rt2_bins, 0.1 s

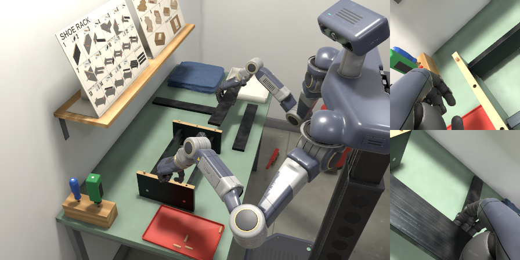R 475 -404 155, 0 0 -100, 100 -1 0, 53, tips 17 14 125, 20 82 125, 3 82 125, -13 81 122, -27 77 109. L 539 207 181, -4 0 -100, -99 10 4, 7, tips 17 -31 107, 18 -63 108, 6 -43 74, -10 -40 66, -21 -39 60. Base. Camera 205 1004 1093, 23 -75 -62, -95 -30 0

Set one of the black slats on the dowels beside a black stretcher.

0 130 131 146 128 128 128 154 128 128 128 128 128 128 128 128 128 128 128 128 128 128 128 128 128 128 128 128 128 235 128 128 128 128 128 128 128 128 128 128 128 128 128 128 128 128 128 128
